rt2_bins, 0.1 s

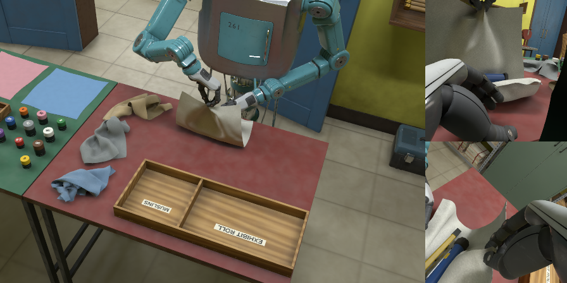R 412 -47 948, 0 0 -100, 7 100 0, 0, tips 16 43 122, 21 57 125, 4 52 122. L 259 -32 797, 9 -83 -55, -96 6 -26, 37, tips 15 -21 124, 21 -73 125, 4 -72 125. Base. Camera 1647 282 2025, -69 -17 -70, -29 95 6

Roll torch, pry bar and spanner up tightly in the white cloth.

0 128 128 128 128 128 128 255 128 128 128 128 128 128 128 128 128 130 128 128 128 128 128 158 128 128 128 128 128 128 128 128 128 128 128 128
